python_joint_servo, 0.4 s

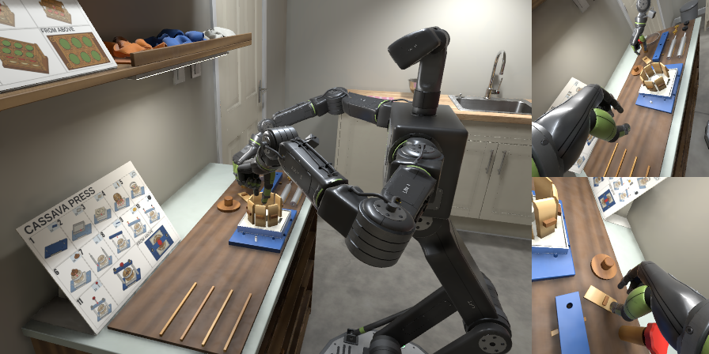R joints 93 42 -112 74 114 -36 -26, 606 -208 88, 1 0 -100, 69 72 1, 17, tips 15 24 124, 15 69 125, 6 44 74, -10 40 66, -21 39 60. L joints 90 78 -75 124 98 -60 4, 411 232 259, 5 -10 -99, -72 68 -10, 13, tips 15 -27 125, 15 -67 126, 6 -43 74, -10 -40 66, -22 -39 60. Torso joints 431. Base. Camera 161 1078 699, 25 -88 -40, -96 -27 0
right.servo_j([1.625, 0.734, -1.957, 1.295, 1.983, -0.622, -0.449])
right.gripper.move(0.017)
right.move_thumb(0.015, 0.024, 0.124)
right.move_index(0.015, 0.069, 0.125)
right.move_middle(0.006, 0.044, 0.074)
right.move_ring(-0.010, 0.040, 0.066)
right.move_little(-0.021, 0.039, 0.060)
left.servo_j([1.573, 1.368, -1.301, 2.164, 1.715, -1.044, 0.065])
left.gripper.move(0.013)
left.move_thumb(0.015, -0.027, 0.125)
left.move_index(0.015, -0.067, 0.126)
left.move_middle(0.006, -0.043, 0.074)
left.move_ring(-0.010, -0.040, 0.066)
left.move_little(-0.022, -0.039, 0.060)
torso.move(0.431)
base.move(0.000, 0.000, 0.000)

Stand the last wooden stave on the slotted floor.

right.servo_j([1.601, 0.728, -1.939, 1.266, 2.003, -0.632, -0.481])
right.gripper.move(0.018)
right.move_index(0.015, 0.070, 0.125)
left.move_little(-0.021, -0.039, 0.060)
